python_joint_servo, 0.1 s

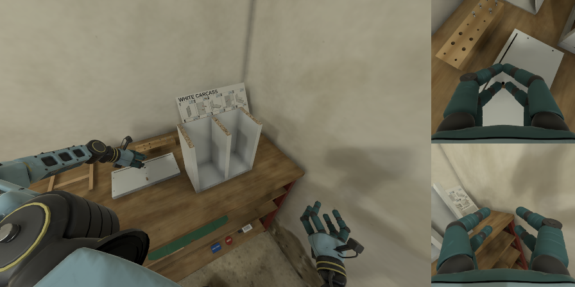R joints 47 49 -101 116 -56 -67 -139, 492 -99 158, 97 25 -2, 24 -92 -30, 40, tips 18 -28 131, 19 28 131, -19 28 131, -19 -28 131. L joints 104 113 -133 85 127 -29 34, 353 628 71, 64 -4 -77, -2 -100 3, 0, tips 19 6 130, 19 -7 130, -19 -10 131, -19 11 131. Torso joints 790. Base. Head 34 43. Camera 121 48 656, 61 41 -68, 56 -83 0
right.servo_j([0.824, 0.850, -1.765, 2.031, -0.982, -1.172, -2.424])
right.gripper.move(0.040)
right.move_thumb(0.018, -0.028, 0.131)
right.move_index(0.019, 0.028, 0.131)
right.move_middle(-0.019, 0.028, 0.131)
right.move_ring(-0.019, -0.028, 0.131)
left.servo_j([1.811, 1.975, -2.324, 1.477, 2.208, -0.506, 0.592])
left.gripper.move(0.000)
left.move_thumb(0.019, 0.006, 0.130)
left.move_index(0.019, -0.007, 0.130)
left.move_middle(-0.019, -0.010, 0.131)
left.move_ring(-0.019, 0.011, 0.131)
torso.move(0.790)
base.move(0.000, 0.000, 0.000)
head.move(0.593, 0.745)

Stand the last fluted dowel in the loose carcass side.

right.move_thumb(0.018, -0.028, 0.130)
right.move_index(0.019, 0.029, 0.131)
left.servo_j([1.941, 1.986, -2.431, 1.418, 2.301, -0.530, 0.485])
left.move_thumb(0.019, 0.004, 0.129)
left.move_index(0.019, -0.004, 0.129)
left.move_middle(-0.019, -0.005, 0.129)
left.move_ring(-0.019, 0.006, 0.130)
